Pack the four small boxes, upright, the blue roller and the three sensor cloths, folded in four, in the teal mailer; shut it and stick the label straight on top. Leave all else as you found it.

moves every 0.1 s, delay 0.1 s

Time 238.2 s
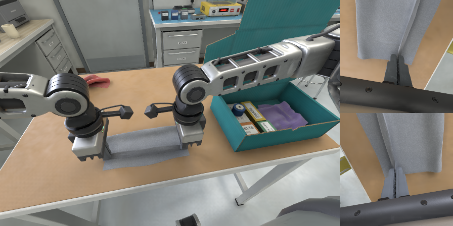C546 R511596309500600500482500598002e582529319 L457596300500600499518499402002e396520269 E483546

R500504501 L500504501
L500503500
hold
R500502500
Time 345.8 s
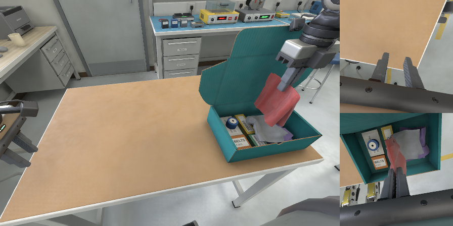C546 R583563336501600500598499519004e622529280 L412586294500600500518500402030e375522233 E483546

R544500508501500498500
R543500508501500497500
R543501508500501497500
R543501508500501497500
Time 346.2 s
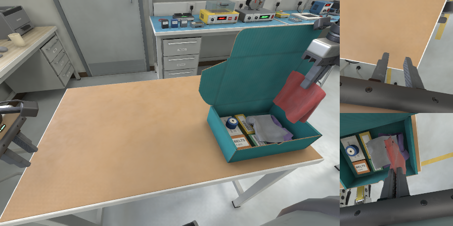C546 R602563340504600501598496519004e624529274 L412586294500600500518500402030e375522233 E483546

R543501508501500497500
R543500509
R541500508501500498500
R533501507
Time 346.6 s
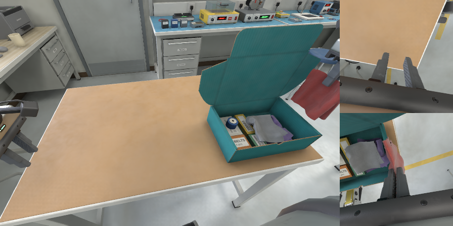C546 R621564343507600501598493518004e624529274 L412586294500600500518500402030e375522233 E483546

R523500505500500498500
R512500503
hold
R500500500501500499500
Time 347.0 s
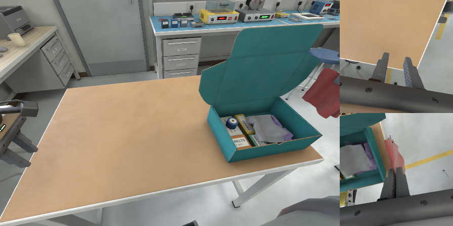C546 R632564345509600501598491519004e624529275 L412586294500600500518500402030e375522232 E483546

hold
hold
R500500500
hold
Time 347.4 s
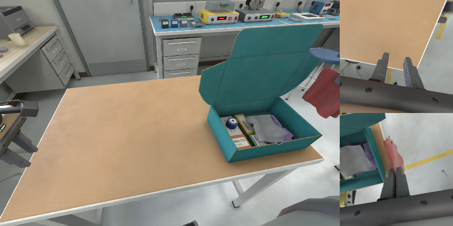C546 R632564345510599502598490518004e624529275 L412586294500600500518500402030e375522233 E483546

hold
hold
hold
hold
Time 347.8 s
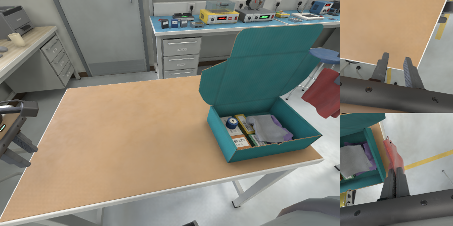C546 R632564345510599502598490518004e624529275 L412586294500600500518500402030e375522233 E483546

hold
R502507500500500498500
R504515501501500495500
R506523501502500491500
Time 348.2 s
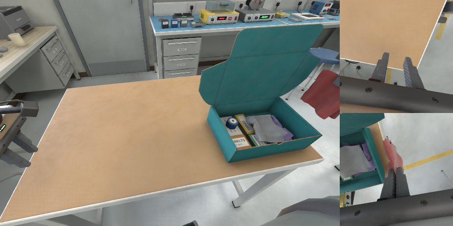C546 R633566345512599502597488519004e624529274 L412586294500600500518500402030e375522233 E483546

R507528501502500489500
R504527500502500489500
R498522500502500489500
R488514498502500490500
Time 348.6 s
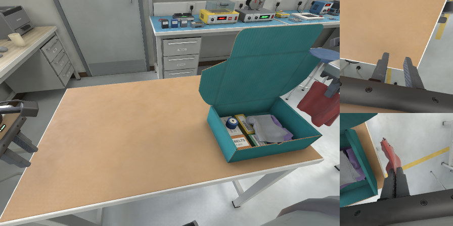C546 R635577346528596505594471518004e625529271 L412586294500600500518500402030e375522233 E483546

R480508496502500491500
R477505495502500491500
R476504495501500491500
R476504496501500491500
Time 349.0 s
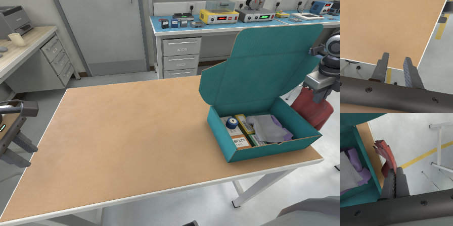C546 R628581344540591508590459517004e625529271 L412586294500600500518500402030e375522233 E483546

R476505496502500491500
R477506496502500491500
R478506496501500492500
R480508496500500494500
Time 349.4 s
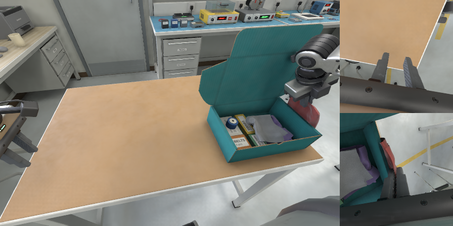C546 R617583343553584511583446516004e624530275 L412586294500600500518500402030e375522233 E483546

R482511497500500495500
R483512497501500495500
R483512497501500496500e494503513
R484511497500500496500e493502513 Le501497500
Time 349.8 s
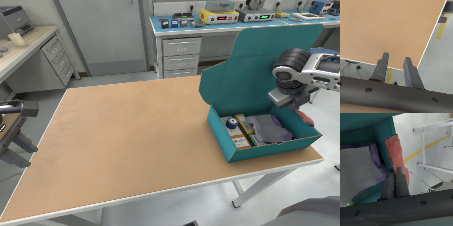C546 R608588341560579512577438515003e622533280 L412587294500600500518500402030e375522233 E483546

R485511497500500497500
R485511497500500498500 L500500500
R486511497500500498500
R487510498
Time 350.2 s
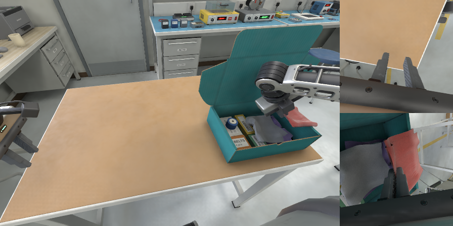C546 R601593339564576512575435515003e619535286 L412587294500600500518500402030e376522233 E483546

R487510498
R486509497
R484508497500500499500
R484506497
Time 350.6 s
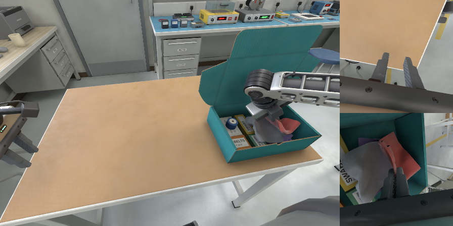C546 R596597339564576512574435514003e616538290 L412587294500600500518500402030e376522233 E483546

R484506497
R484506497e492502511
R485506497
R487504498
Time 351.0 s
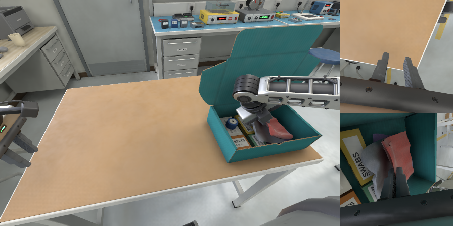C546 R588600337565575512574434514003e612539295 L412587294500600500518500402030e375522233 E483546

R491503498
R496501499
hold
hold
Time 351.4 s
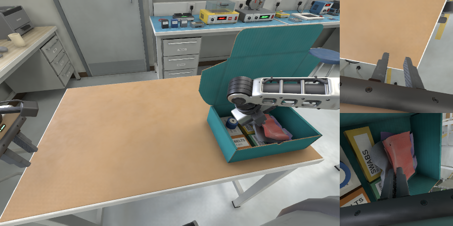C546 R584601336565575512574434514003e610540297 L412586294500600500518500402030e376522233 E483546

hold
R499502500
R499503500500500500506
R499503500
R499502500500500500511
R498500500
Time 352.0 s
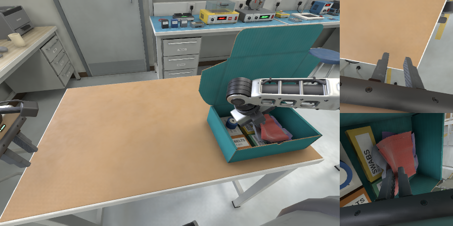C546 R584602336565575512574434514009e610541298 L412586294500600500518500402030e376522233 E483546

R497497499
R494493499
R491489498
R489488498
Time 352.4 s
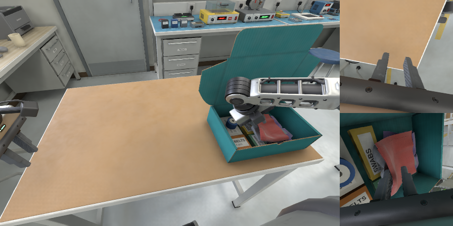C546 R582601336565575512574434514020e609541298 L412586294500600500518500402030e375522233 E483546

R489487498
R489485497500500502500
R489481496499500505500e501488501
R489477494499500508500e504483498
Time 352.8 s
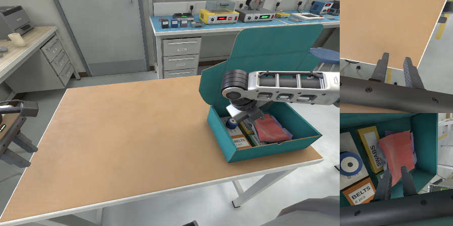C546 R577594335564576512575435514020e608540300 L412586294500600500518500402030e376522233 E483546

R489475493498501509500e506484496
R491478493498501508500
R493484496499500506500
R496492498499500503500
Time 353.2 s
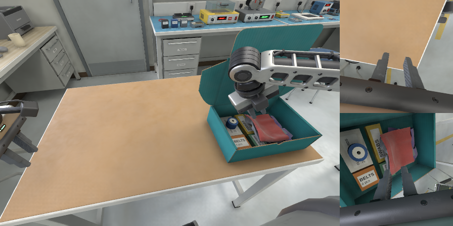C546 R573584332554584510582445515020e610534299 L412586294500600500518500402030e376522233 E483546

hold
hold
R501501500500500500500
hold
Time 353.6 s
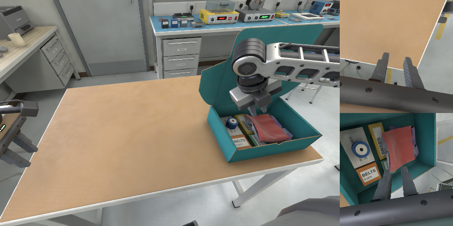C546 R572582332552585510584447516020e610533299 L412586294500600500518500402030e376522233 E483546

R500500500500499501500
R499499499500497502500
R498497497499494504503
R498496495499491506500
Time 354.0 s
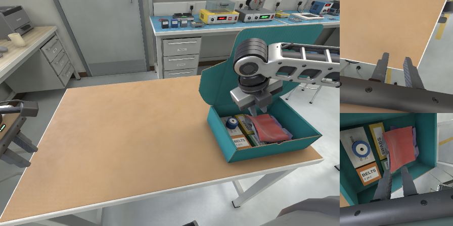C546 R572582331550586511584449518020e611533298 L412586294500600500518500402030e376522233 E483546

R497495494499488508500
R496494493498487509500
R496494493498487509503
R497494493498486509500
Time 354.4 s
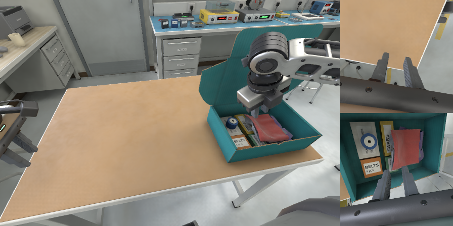C546 R571580329540590516585457531023e616532291 L412586294500600500518500402030e375522233 E483546

R497495493498486509500
R496494493498487509500
R496494493498487509504
R496494493498487509500
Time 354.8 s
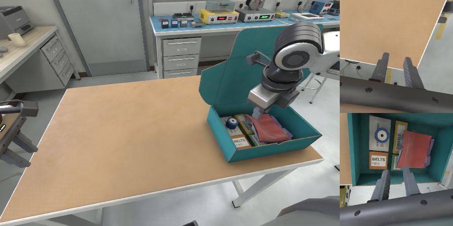C546 R569577326521596520581471552026e621530282 L412586294500600500518500402030e375522233 E483546

R496494492498486509500
R496493492498486509500
R496494492498487509503
R496494492498487509500
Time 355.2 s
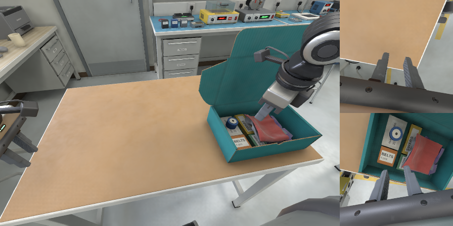C546 R567574322504598519571484569030e625530272 L412586294500600500518500402030e376522233 E483546

R496493492498487509500
R496493492498487509500
R496494491498487508500
R497495493499489507500
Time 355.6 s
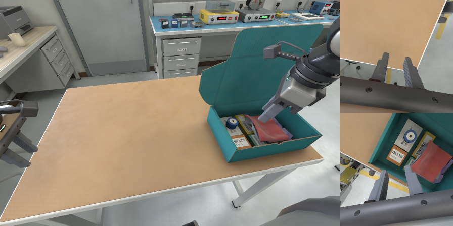C546 R565572318487598515557495582033e627529264 L412586294500600500518500402030e376522233 E483546

R498496495499493505503
R499498497499496503500
hold
R500500500500500500500
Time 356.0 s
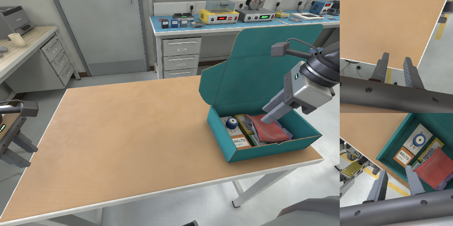C546 R564570316478597512546500589036e628530260 L412586294500600500518500402030e376522233 E483546

hold
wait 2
B499500502
B497500507
B495500515
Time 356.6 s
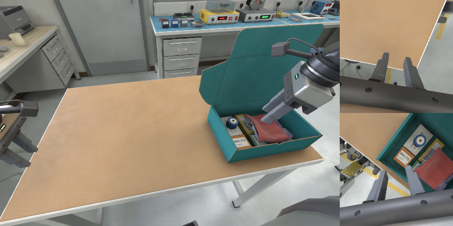C546 R564570316478597512546500589036e628530260 L412586294500600500518500402030e375522233 E483546

B493500523
B491500531
L499500499 B489500538
R500500500 B487499545
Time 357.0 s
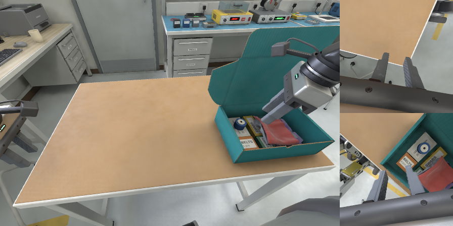C546 R564570316478597512546500589036e628530259 L412586294500600500518500402030e376522235 E483546

B484499551
R500500500 B482499557
R499500500 B481499563
L500500499500499500500 B480499568
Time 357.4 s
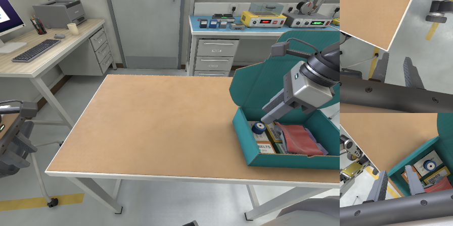C546 R564570316478597512546500589036e628530260 L412586294500600500518500402030e375522232 E483546

B479499571
B478498574
B477498578
B476498580
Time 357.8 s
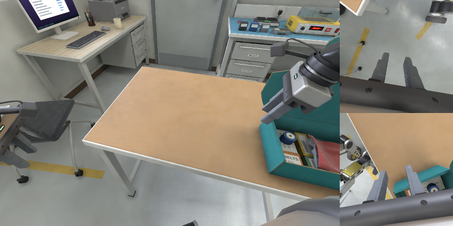C546 R564570316478597512546500589036e628530258 L412586293500600500519500402030e375522237 E483546

B475498581
B475498581
B476498581
B477498580
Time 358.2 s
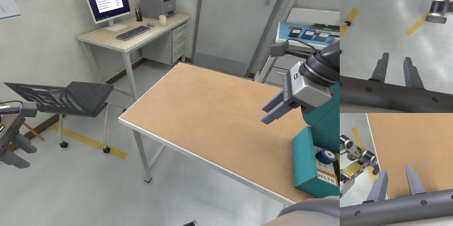C546 R564570316478597512546500589036e628530258 L412586294500600500519500402030e375522237 E483546

B477499578
B477499575
B478499571
B480498567
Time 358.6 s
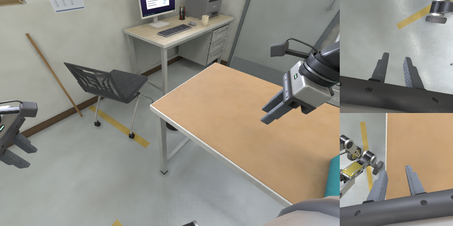C546 R564570316478597512546500589036e628530259 L412586294500600500519500402030e376522237 E483546

B481499563
L500500501 B483499558
B485499552
B487499545
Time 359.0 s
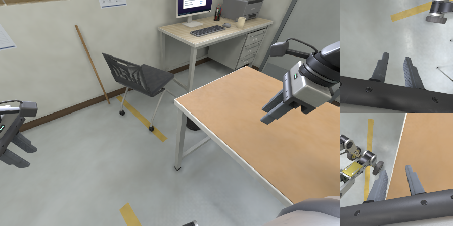C546 R564570316478597512546500589036e628530259 L412586294500600500519500402030e376522236 E483546

R501500500 B488500538
B490500531
B493500523
L501500501 B496500516
